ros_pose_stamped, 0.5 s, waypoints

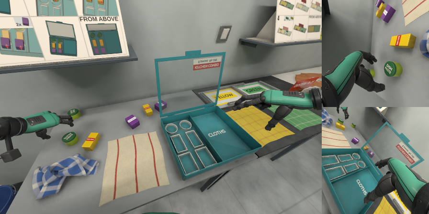R 420 -328 210, 16 20 -97, 62 74 25, 96, tips 15 -12 123, 23 106 124, 6 106 125, -10 40 66, -21 39 60. L 448 460 94, 32 30 -90, -77 63 -6, 75, tips 15 -2 125, 23 -91 126, 6 -92 125, -10 -40 66, -21 -39 59. Base. Head 0 33. Camera 150 0 491, 76 0 -66, 0 -100 0
right_pose: {position: {x: 0.4202, y: -0.3275, z: 0.2102}, orientation: {x: 0.341, y: 0.931, z: 0.121, w: 0.043}}
right_gripper: {position: 0.0960}
right_thumb: {thumb_x: 0.0151, thumb_y: -0.0123, thumb_z: 0.1230}
right_index: {index_x: 0.0233, index_y: 0.1055, index_z: 0.1243}
right_middle: {middle_x: 0.0062, middle_y: 0.1063, middle_z: 0.1253}
right_ring: {ring_x: -0.0102, ring_y: 0.0399, ring_z: 0.0662}
right_little: {little_x: -0.0213, little_y: 0.0388, little_z: 0.0601}
left_pose: {position: {x: 0.4482, y: 0.4599, z: 0.0939}, orientation: {x: -0.424, y: 0.877, z: 0.068, w: 0.215}}
left_gripper: {position: 0.0746}
left_thumb: {thumb_x: 0.0152, thumb_y: -0.0019, thumb_z: 0.1246}
left_index: {index_x: 0.0235, index_y: -0.0913, index_z: 0.1256}
left_middle: {middle_x: 0.0061, middle_y: -0.0918, middle_z: 0.1253}
left_ring: {ring_x: -0.0101, ring_y: -0.0402, ring_z: 0.0660}
left_little: {little_x: -0.0210, little_y: -0.0392, little_z: 0.0595}
base: {forward: 0.0000, left: 0.0000, turn_left: 0.000}
head: {pan: 0.002, tilt: 0.575}

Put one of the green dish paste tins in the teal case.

right_pose: {position: {x: 0.4199, y: -0.3276, z: 0.2103}, orientation: {x: 0.341, y: 0.931, z: 0.121, w: 0.043}}
right_thumb: {thumb_x: 0.0149, thumb_y: -0.0120, thumb_z: 0.1231}
right_index: {index_x: 0.0231, index_y: 0.1056, index_z: 0.1242}
right_ring: {ring_x: -0.0104, ring_y: 0.0400, ring_z: 0.0661}
right_little: {little_x: -0.0210, little_y: 0.0387, little_z: 0.0599}
left_pose: {position: {x: 0.4411, y: 0.4434, z: 0.0516}, orientation: {x: -0.421, y: 0.879, z: 0.067, w: 0.214}}
left_gripper: {position: 0.0747}
left_thumb: {thumb_x: 0.0153, thumb_y: -0.0016, thumb_z: 0.1246}
left_index: {index_x: 0.0237, index_y: -0.0907, index_z: 0.1255}
left_middle: {middle_x: 0.0066, middle_y: -0.0915, middle_z: 0.1253}
left_ring: {ring_x: -0.0102, ring_y: -0.0404, ring_z: 0.0654}
left_little: {little_x: -0.0206, little_y: -0.0391, little_z: 0.0595}
base: {forward: 0.0001, left: 0.0001, turn_left: 0.000}
